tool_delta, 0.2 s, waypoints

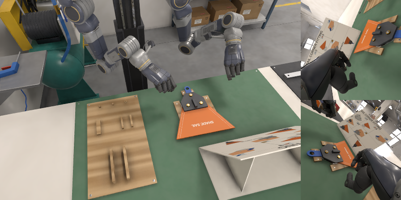R 45 612 533, 22 96 -18, 79 -29 -54, 9, tips 17 30 106, 17 65 108, 6 43 73, -10 40 65, -21 39 58. L 333 603 595, 25 92 -29, 33 20 92, 9, tips 18 -30 106, 18 -64 108, 6 -43 74, -10 -40 66, -21 -39 60. Base. Camera 699, -3 78 62, 100 3 0

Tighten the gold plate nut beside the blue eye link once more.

R474480487490499520501t500500500i500500500m500500501r500500501l499500501 L499500500500500500501t500500500i500500500m500500500r500500500l500500499 B500500500
